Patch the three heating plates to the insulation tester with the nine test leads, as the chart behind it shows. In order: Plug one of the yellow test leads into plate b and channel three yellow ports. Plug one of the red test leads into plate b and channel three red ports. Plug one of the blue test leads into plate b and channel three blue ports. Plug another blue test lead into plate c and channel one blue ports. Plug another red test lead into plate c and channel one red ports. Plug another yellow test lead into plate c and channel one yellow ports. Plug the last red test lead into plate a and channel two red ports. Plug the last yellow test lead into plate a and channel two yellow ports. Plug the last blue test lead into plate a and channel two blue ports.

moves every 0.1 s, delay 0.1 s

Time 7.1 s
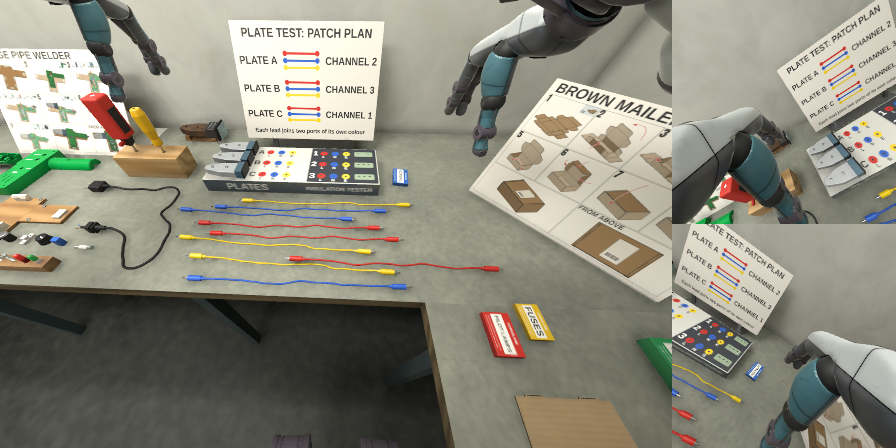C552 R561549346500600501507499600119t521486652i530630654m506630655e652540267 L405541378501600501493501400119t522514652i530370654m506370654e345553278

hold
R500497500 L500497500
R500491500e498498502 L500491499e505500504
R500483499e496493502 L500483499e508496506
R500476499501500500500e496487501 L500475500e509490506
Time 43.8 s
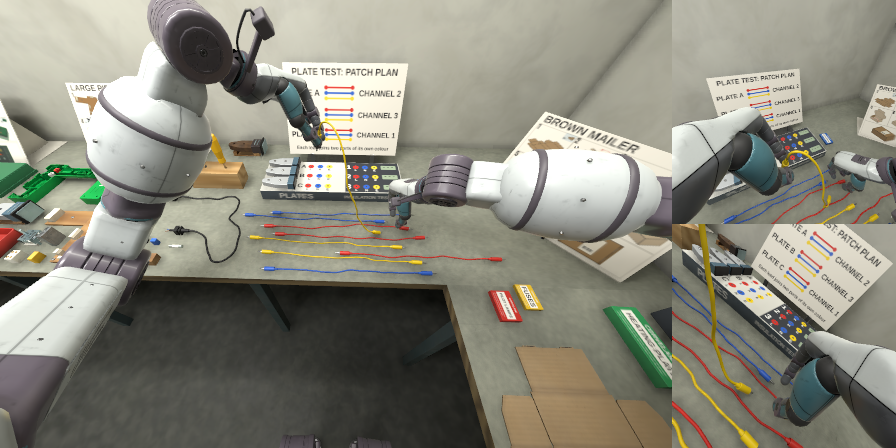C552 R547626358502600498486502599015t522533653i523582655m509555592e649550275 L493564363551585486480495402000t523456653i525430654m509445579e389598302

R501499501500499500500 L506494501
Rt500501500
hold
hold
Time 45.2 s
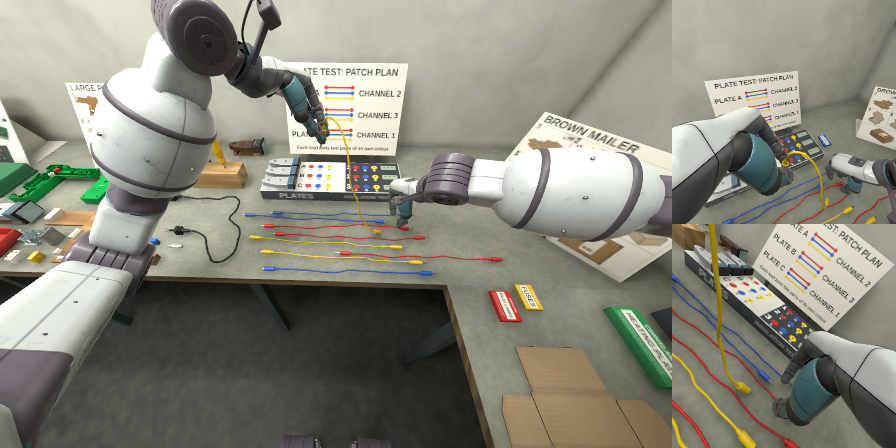C552 R548626358502600498485502599015t522534653i523583655m509555592e649550275 L494562363551585486480495402000t522456653i525430655m509445579e391597304

R482510491506489497500e496504505 L500498500
R479511490506488497500 L500498500
R479510490506489497500 L500498500
R481511491505491498500 L500498500
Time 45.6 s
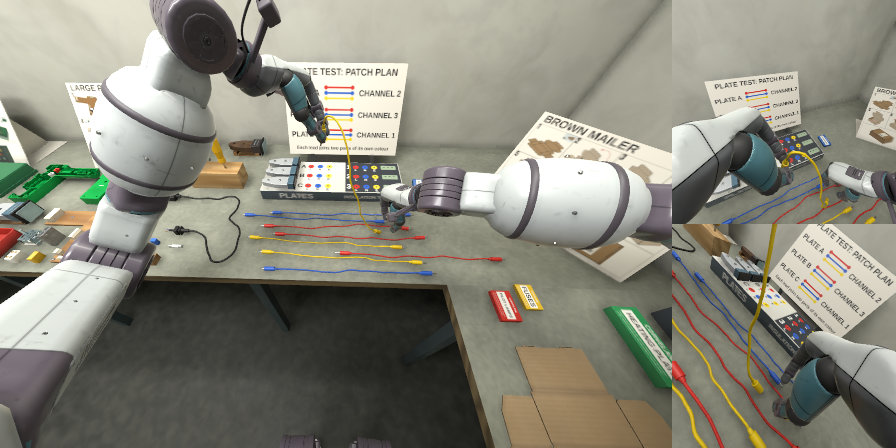C552 R539631355507599507468495595015t522534653i523583655m509555592e647552277 L494561363551585486480495402000t522456653i525430655m509445579e391597304

R483510493504494499500 L500498500
R485510494 L500498500
R491506496
hold
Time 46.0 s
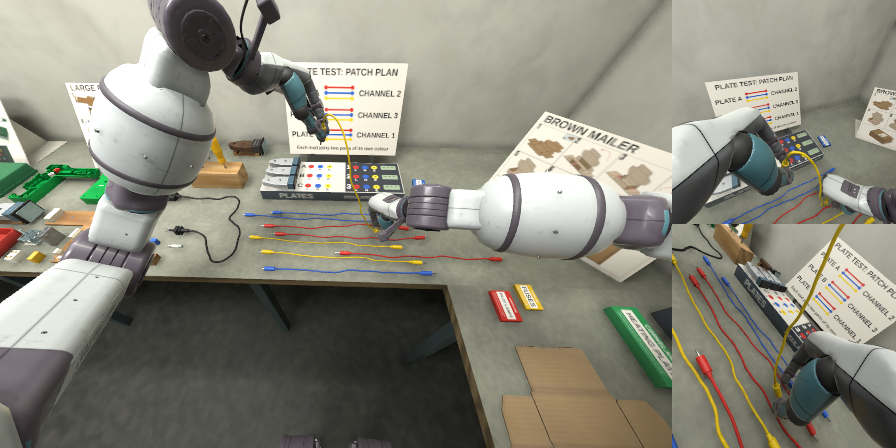C552 R534634353507599511463492593015t522534653i523583655m509555592e644556279 L494561363551585486480495402000t522456653i525430655m509445579e391596305

R500500500
hold
hold
hold
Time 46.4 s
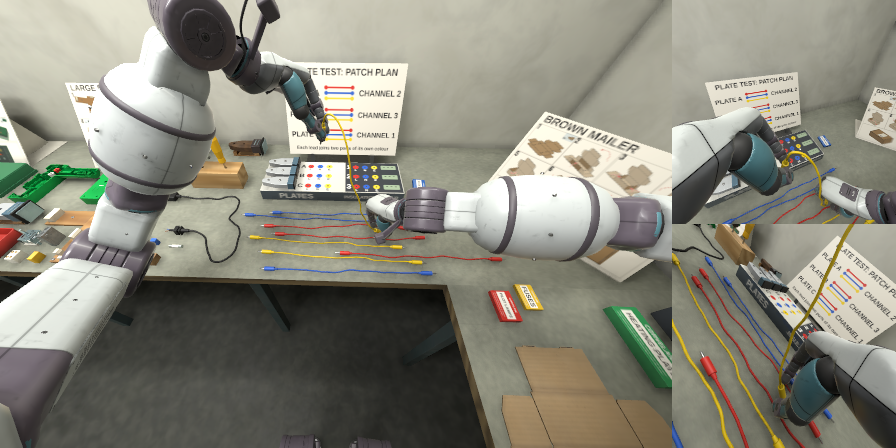C552 R533634353507599511463492593015t522534653i523583655m509555592e644556279 L494561363551585486480495402000t522456653i525430655m509445579e391596305

hold
R499501501t500501500i500496499
R499501502t500504500i501493500
hold
Rt499504500i500495500
Rt499504500i500494500
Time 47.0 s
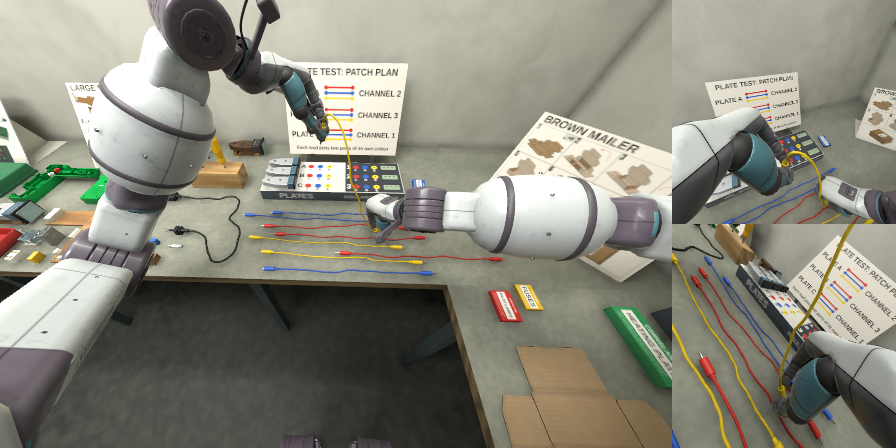C552 R533635353507599511464492593008t522537653i524577655m509555592e644556280 L494561363551585486480495402000t522456653i525430655m509445579e391596305

Rt500504500i500494500
Rt500504500i501494500
Rt500504500i501493500
Rt501502500i501496499
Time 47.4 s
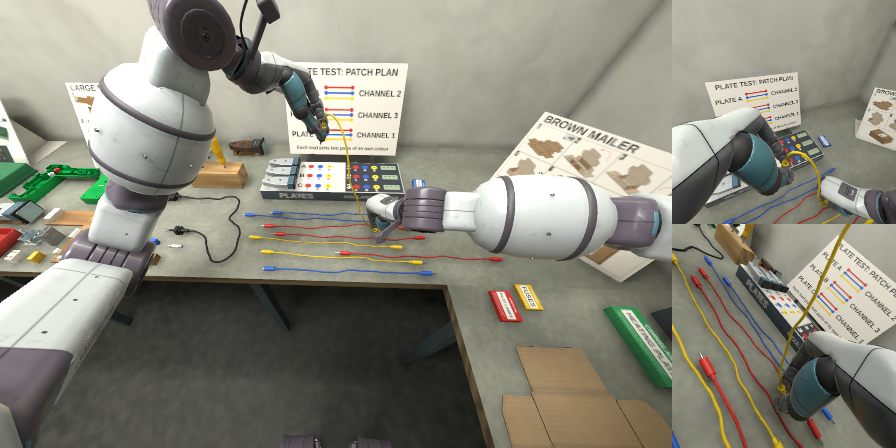C552 R533634353507599511464492593001t521541653i524571656m509555592e644556280 L494561363551585486480495402000t522456653i525430655m509445579e391596305

Rt501508497i501491496m500499498
Rt502515495i502486493m500499496
Rt503518494i503485493
Rt503518495i503484494m500500496
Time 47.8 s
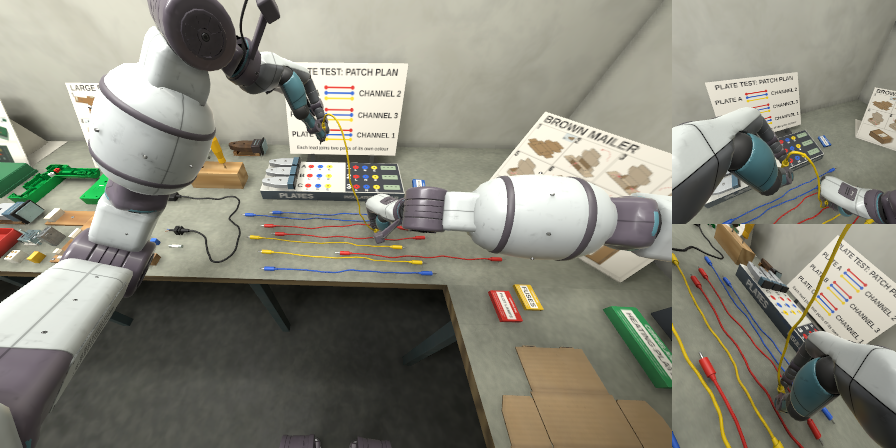C552 R533635353507599511464492593000t521542653i525568655m509554590e644556280 L494561363551585486480495402000t522456653i525430655m509445579e391596305

Rm500500496
R500496501500500501500t502516495m500500496 L500502503500501500500
R501481505498501505500m500500496e504487497 L500511514500504499500
R503464510496502510500e509479492 L500521526499507498500
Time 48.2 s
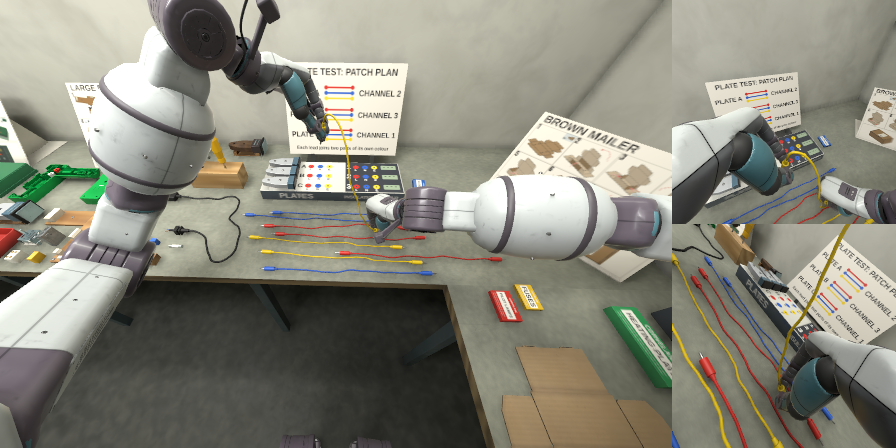C552 R533632354505599510464492593000t520543653i525569655m509554584e645555279 L494562365551585485478495402000t522456653i525430655m509445579e391597305

R504450514494503514500t503516495m500500496e514474487 L499530536499510497500
R505446516492504516500e514476486 L499534542499512496500
R506445521492504517500e512477487 L499535544499513496500
R507450526491504518500t504516495m500501498e510482489 L499536545499513496500
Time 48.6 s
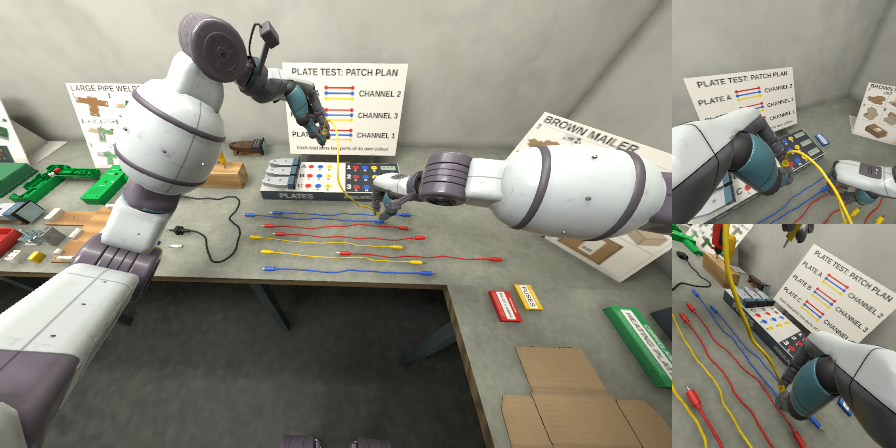C552 R534614359488599503469493595000t520543653i525569655m509554580e650545274 L495573378551583476465495406000t522456653i525430655m509445579e395601304

R508461535491504519500e506488494 L499535545500513496500
R510474543491505520500e499498501 L499536545500512496500
R511487551492505520500e495503507 L499535545500512496500
R512496555492505519500 L500536544499512496500
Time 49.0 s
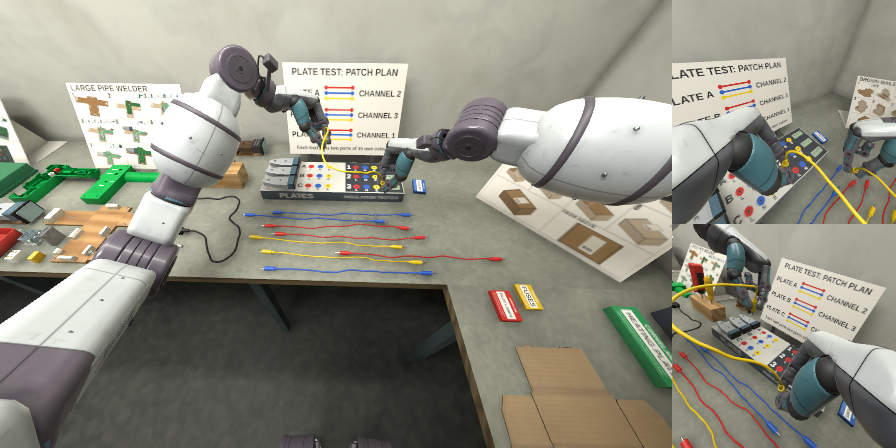C552 R537600373462592494476497597000t520543653i525569655m509555579e650543275 L495587396550580466448495415000t522456653i525430655m509445579e404600309

R512505556493504517500 L501537540499511497500
R509510552494504515500 L502533536500508497500
R504520537497503510500 L503531525
R499524522 L504526516501501500500
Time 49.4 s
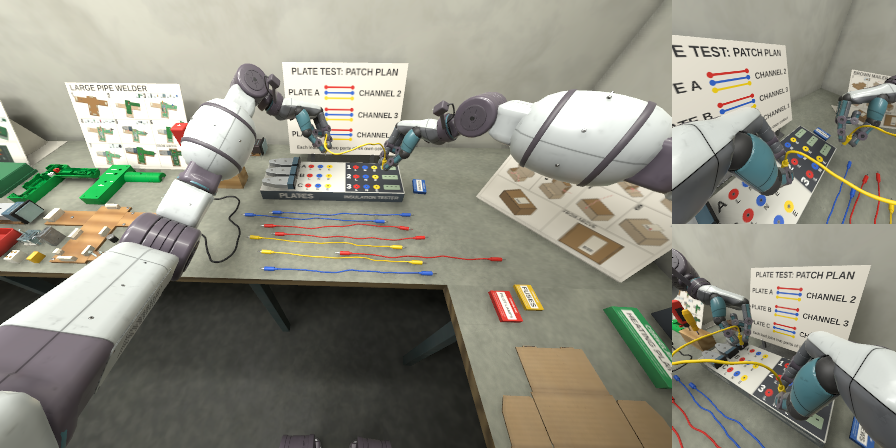C552 R540601393442581487481502598000t520543653i525569655m509555579e644550281 L495601411548576457436497423000t522456653i525430655m509445579e415596315

R498517509e493506507 L503513507
Re498500502
hold
Rt505516495m500501500
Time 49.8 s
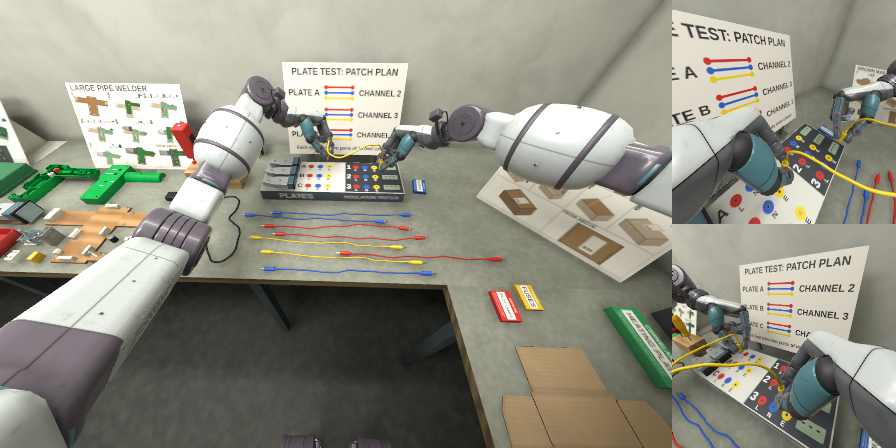C552 R540606397440580488482501598000t520543653i525569655m509555579e642553283 L496606414548577457436497423000t522456653i525430655m509445579e417596316

hold
hold
hold
hold
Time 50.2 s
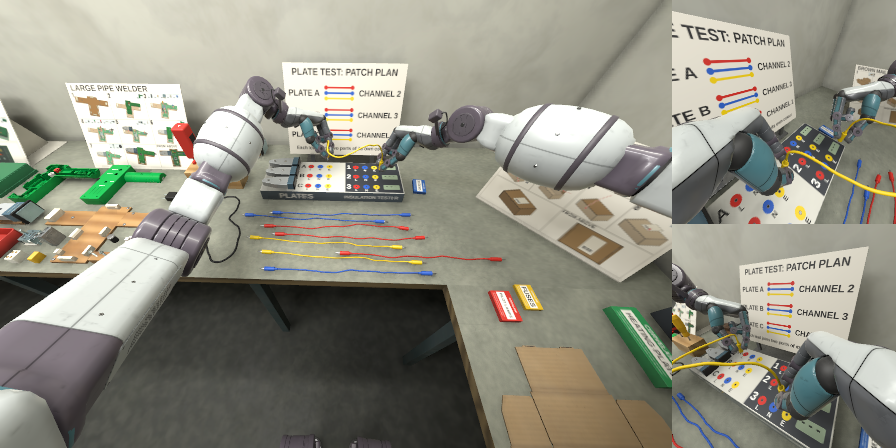C552 R540606397441580489482501598000t521543653i525569655m509556579e642553283 L496606414548577458436497423000t522456653i525430655m509445579e416596316

R499514500497500501500 L500515498
R498529501496500501500 L501530497
R498536501496500501500 L501538497
R499528502e495511503 L501530500
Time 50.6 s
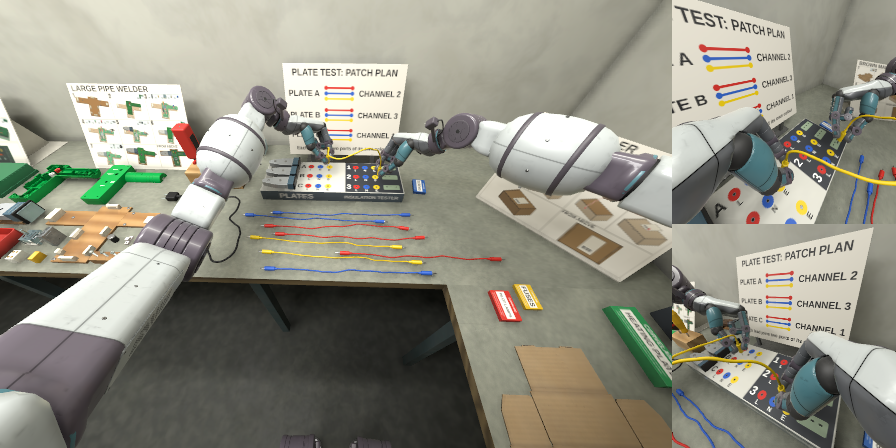C552 R539615397440578485482504598000t521543653i525569655m509556579e640557284 L496616413548577458436497423000t522456653i525430655m509445579e417600313

R500516500 L501517500
R500506499 L501506499
R500500499
hold
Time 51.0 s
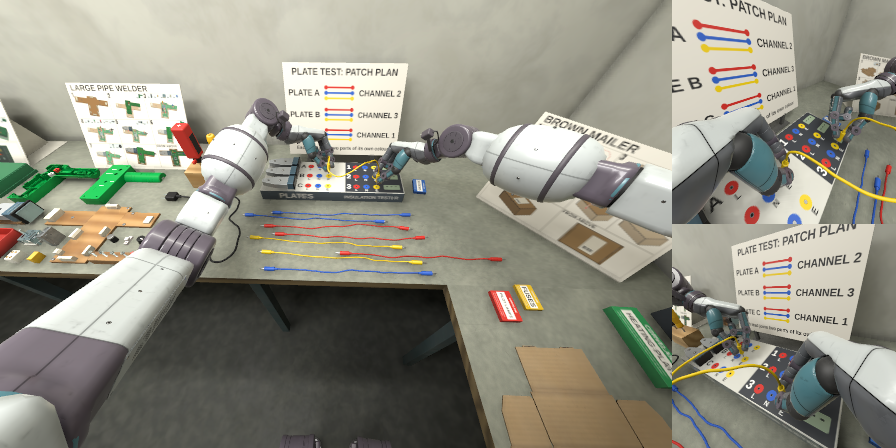C552 R540619398439578485482505598000t521543653i525569655m509556579e640559285 L497620413548577458436497423000t522456653i525430655m509445579e418602313

hold
hold
hold
hold
R500504500t506516495 L500503499
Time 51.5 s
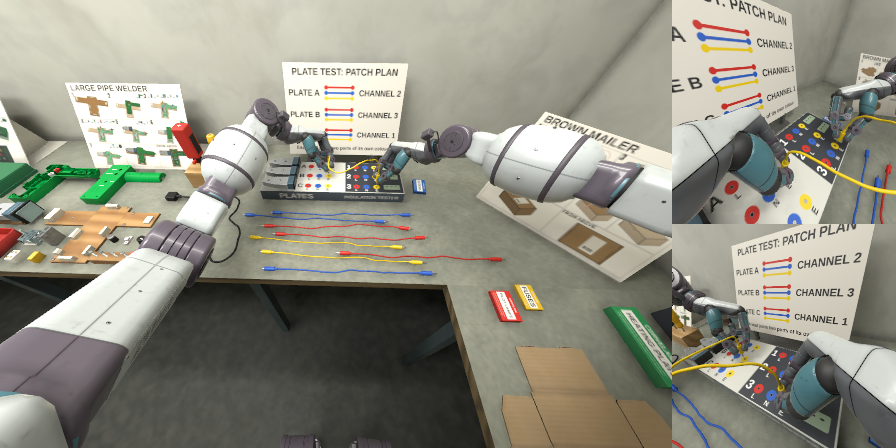C552 R540619397440578485482505598000t521543653i525569655m509556579e640559285 L497620413548577458436497423000t522456653i525430655m509445579e417602312

R500508500 L500507499
R500511500 L500510499
R500508501 L500508500
L500504500
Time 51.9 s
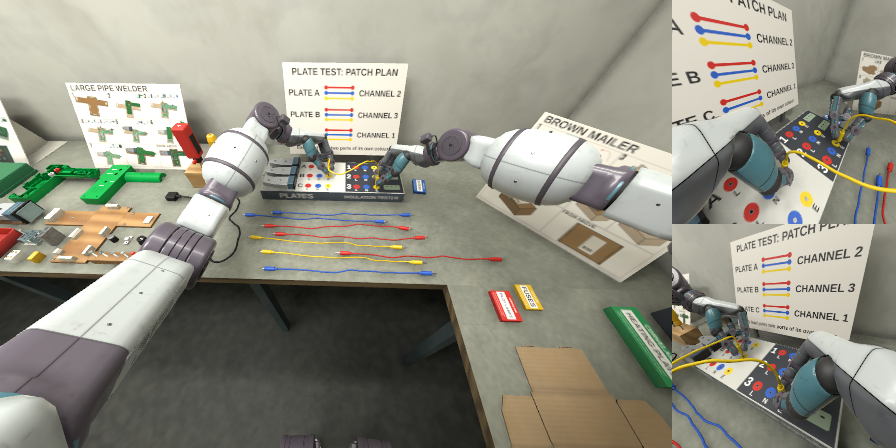C552 R540623398439578485482504598000t524542653i525569655m509556579e639560285 L497623413548577458436497423000t522456653i525430655m509445579e418603312

R500502500 L500502500
hold
Rt501516495
hold
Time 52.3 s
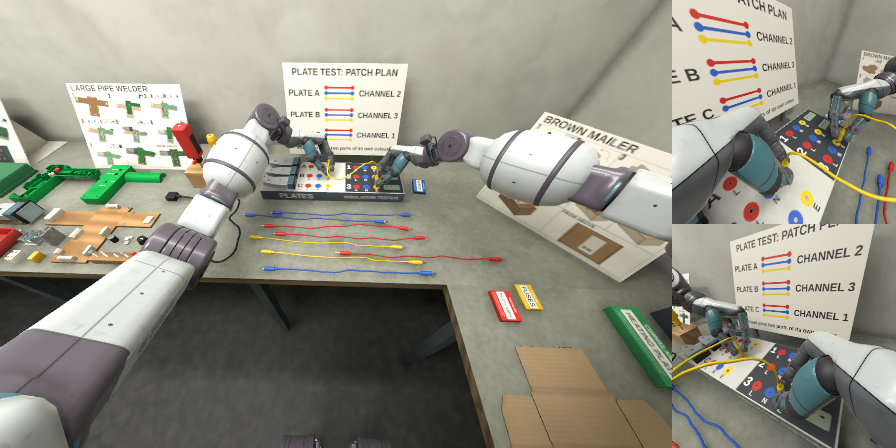C552 R540623398439578485482504598000t524542653i525569655m509556579e639561285 L497623413548577458436497423000t522456653i525430654m509445579e418603312

hold
R500503499
R500504499
hold
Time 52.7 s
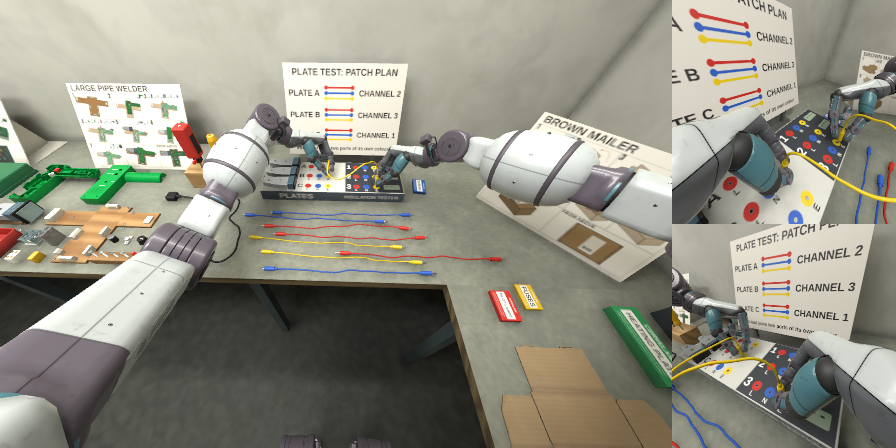C552 R540623398439578485482504598000t524542653i525569655m509556579e639561285 L497623413548577458436497423000t522456653i525430654m509445579e418603312

R500504500
hold
hold
Rt500516495
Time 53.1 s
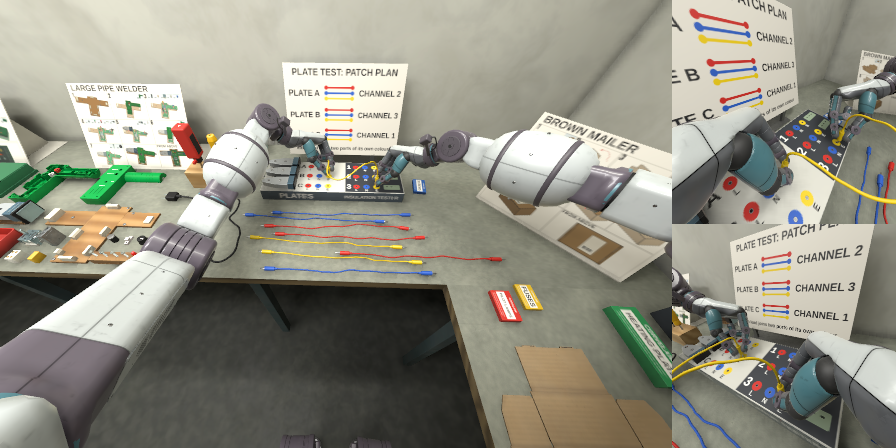C552 R540623398439578485482504598000t524542653i525569655m509556579e639561285 L497623413548577458436497423000t522456653i525430654m509445579e418603312

R500501500
R500495500
R500492501
R500493501 L500500500
hold
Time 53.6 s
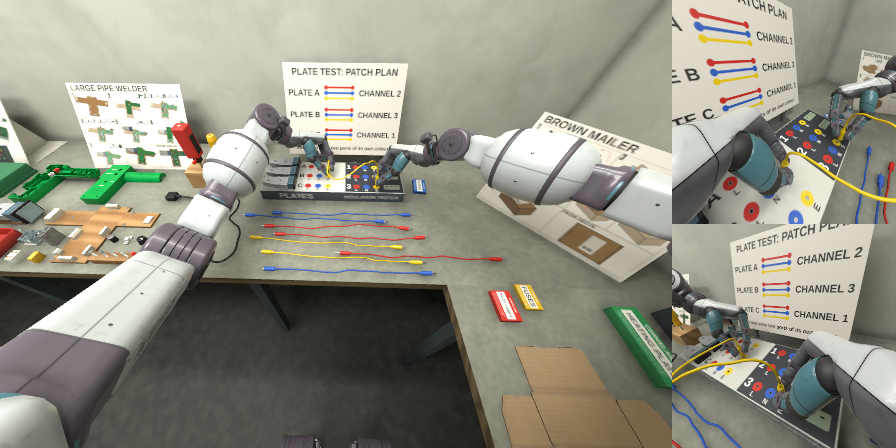C552 R540621398440578485482505598000t523542653i525569655m509556579e639560285 L497623413548577458436497423000t522456653i525430654m509445579e418603312

hold
hold
hold
R500503501
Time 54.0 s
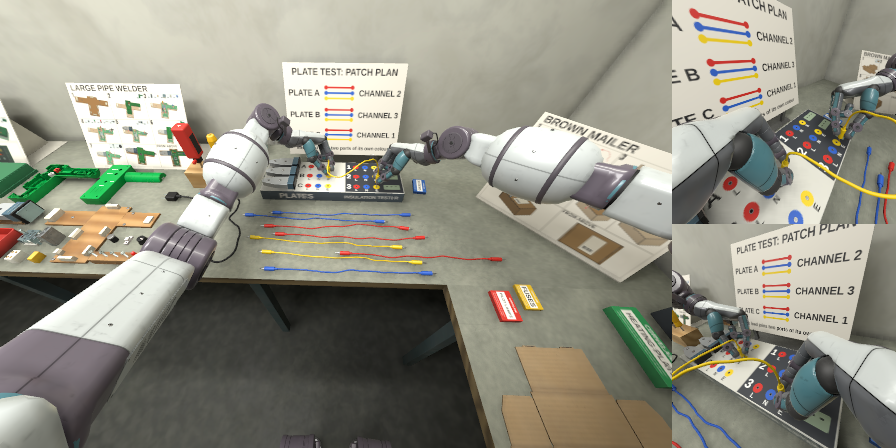C552 R540621398440578485482505598000t523542653i525569655m509556579e639560285 L497623413548577458436497423000t522456653i525430654m509445579e418603312

R500506501
R499508501
R500506501
R500504500
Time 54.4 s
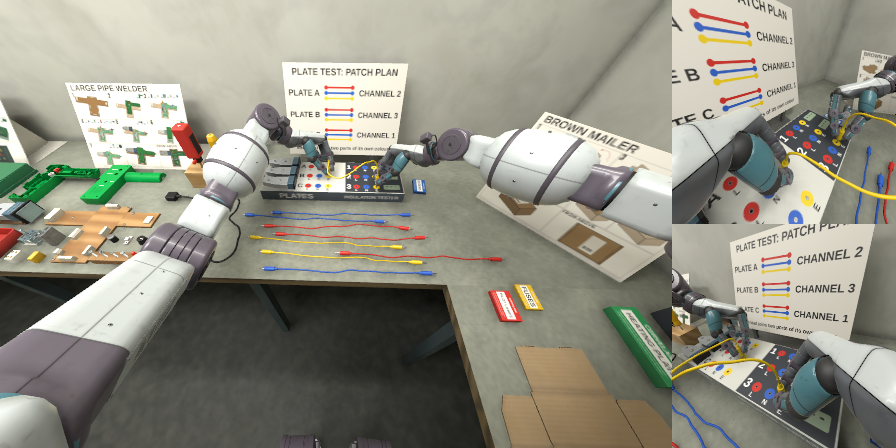C552 R539623398440578485482505598000t523542653i525569655m509556579e639561285 L497623413548577458436497423000t522456653i525430654m509445579e418603312

hold
hold
hold
hold
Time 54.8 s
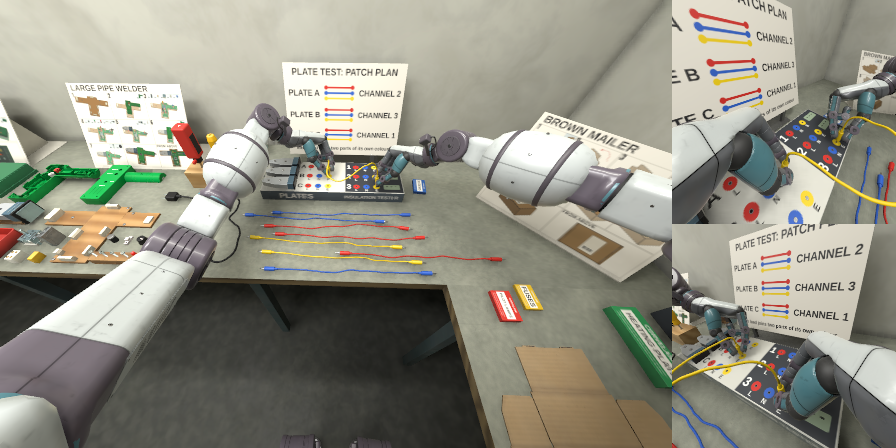C552 R540623398440578485482505598000t523542653i525569655m509556579e639561285 L497623413548577458436497423000t522456653i525430654m509445579e418603312

R500504500t500516495e499499501 L500504500
R500507500e499500501 L500506500
L500506500
hold
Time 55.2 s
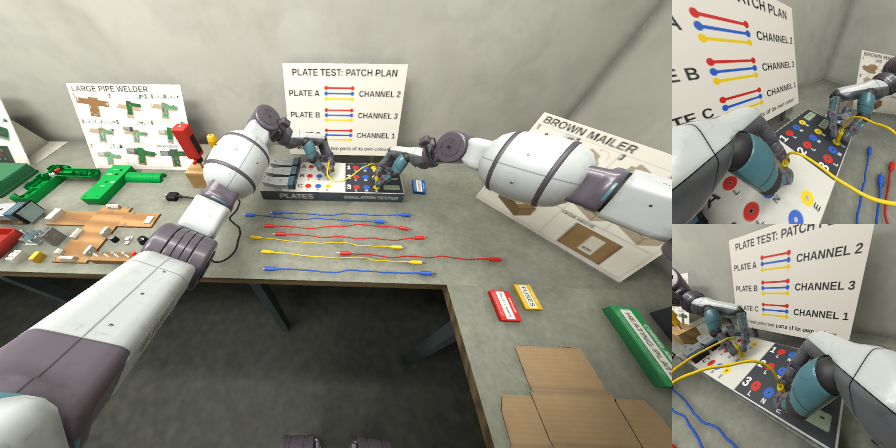C552 R540624399439578485482504598000t523542653i525569655m509556579e638561286 L497624413548577458436498423000t522456653i525430654m509445579e418603312

hold
hold
hold
hold
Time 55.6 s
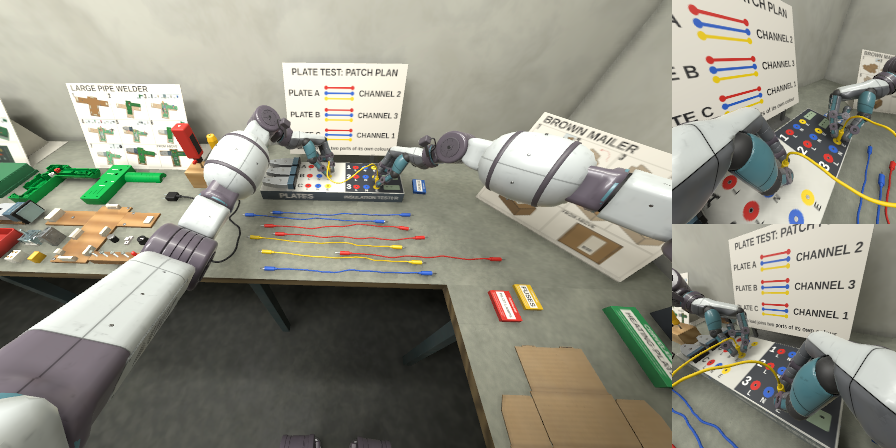C552 R540624398439578485482505598000t523542653i525569655m509556579e638561286 L497624413548577458436497423000t522456653i525430654m509445579e418603312

hold
hold
R499502500 L500501500
R499500500 L500499500
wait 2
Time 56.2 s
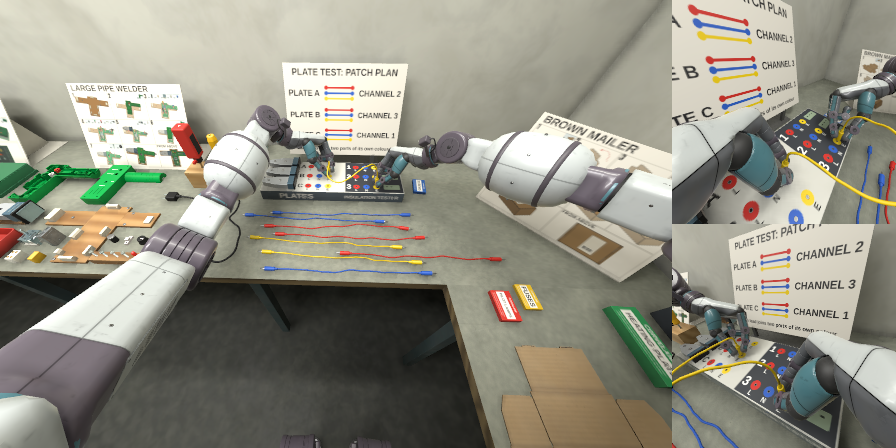C552 R540624398440578485482505598000t523542653i525569655m509556579e638561285 L497624413548577458436497423000t522456653i525430654m509445579e418603312

R500500500
Rt500519493i503480492 Lt503481493i502516494
Rt501523492i504476490 Lt504477491i503520492
Rt501524492
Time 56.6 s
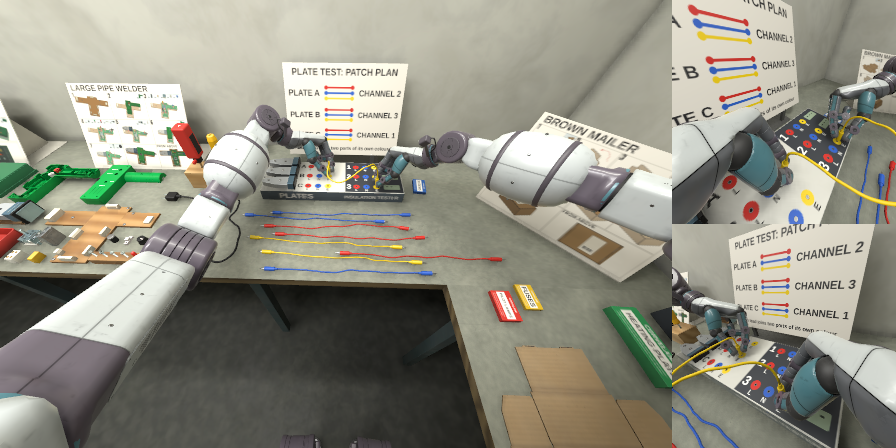C552 R540624398440578485482505598000t522543653i525568655m509556579e639561285 L497624413548577458436497423000t521456652i524430654m509445579e418603311

Li504521491
Rt502524491
hold
hold
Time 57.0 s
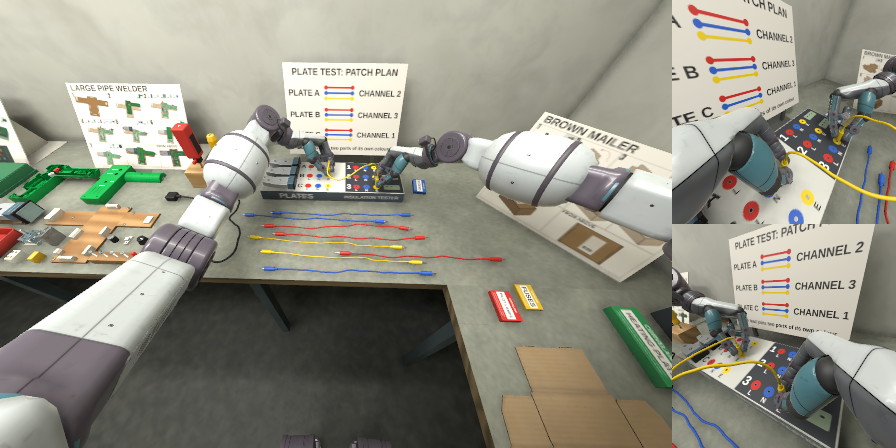C552 R540624398440578485482505598000t522543653i525568655m509556579e639561285 L497624413548577458436497423000t521455652i525430654m509445579e418603311

hold
R500505500 L500505501
R500510500 L499509501
R500515500 L499514500
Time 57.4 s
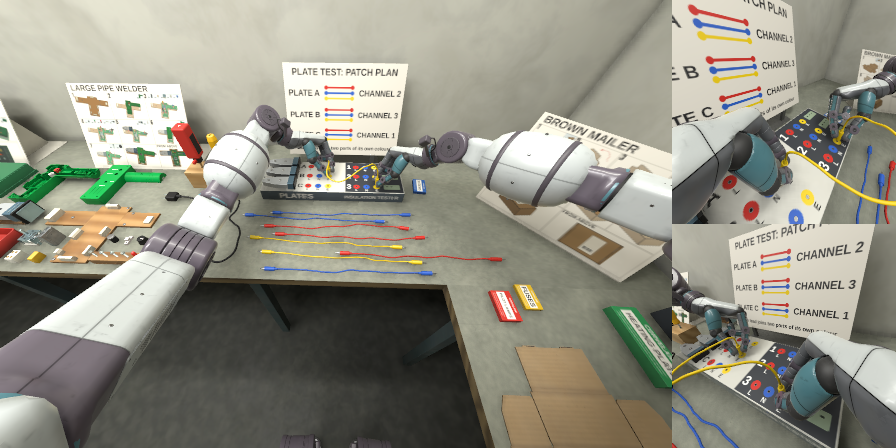C552 R540624398439578485482504598000t522543653i525568655m509556579e638562285 L497625413548577458436497423000t522455652i526430654m509445579e418603312

R501518501 L499517501
R500517501
R500515501 L499515502
L500511501
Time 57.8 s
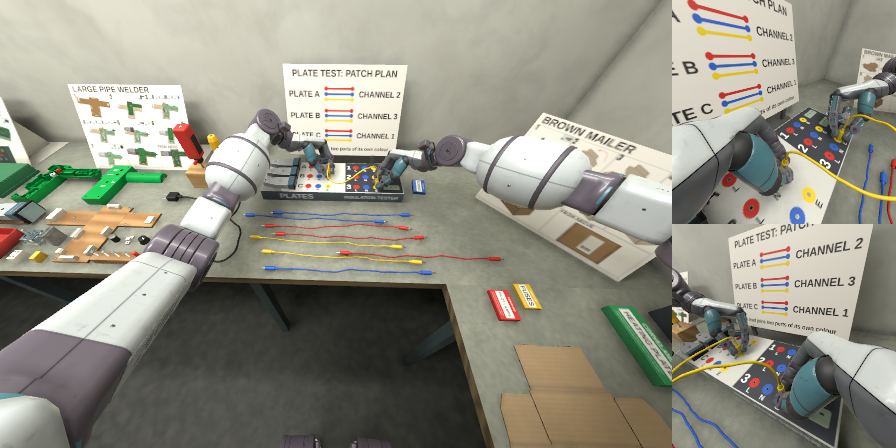C552 R540627399439578486482504598000t523542653i525568655m509556579e638563286 L497627414548577458436498423000t523455652i526431654m509445579e419604312

hold
hold
hold
hold
R499504501 L500503501
